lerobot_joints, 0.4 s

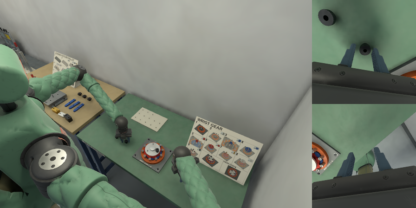R joints 83 76 -112 128 -110 69 -105, 529 -398 183, 0 0 -100, -33 -94 0, 48. L joints 69 40 -115 119 -125 67 -43, 509 115 27, 0 0 -100, 74 -68 0, 40. Torso joints 922. Base. Camera 122 -678 1159, 50 55 -67, 73 -69 -3
{"right_j1.pos": 82.9, "right_j2.pos": 75.9, "right_j3.pos": -111.8, "right_j4.pos": 127.7, "right_j5.pos": -110.1, "right_j6.pos": 68.5, "right_j7.pos": -104.7, "right_grip.pos": 43, "left_j1.pos": 69.3, "left_j2.pos": 40.4, "left_j3.pos": -114.9, "left_j4.pos": 119.3, "left_j5.pos": -125.5, "left_j6.pos": 67.0, "left_j7.pos": -42.5, "left_grip.pos": 36, "t1.pos": 922.2, "forward.pos": 0.0, "left.pos": 0.0, "turn_left.pos": 0.0}

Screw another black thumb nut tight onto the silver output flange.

{"right_j1.pos": 82.9, "right_j2.pos": 75.8, "right_j3.pos": -111.8, "right_j4.pos": 127.6, "right_j5.pos": -110.1, "right_j6.pos": 68.5, "right_j7.pos": -104.7, "right_grip.pos": 43, "left_j1.pos": 69.3, "left_j2.pos": 40.3, "left_j3.pos": -114.8, "left_j4.pos": 119.2, "left_j5.pos": -125.3, "left_j6.pos": 67.0, "left_j7.pos": -42.7, "left_grip.pos": 0, "t1.pos": 922.2, "forward.pos": 0.0, "left.pos": -0.1, "turn_left.pos": 0.0}
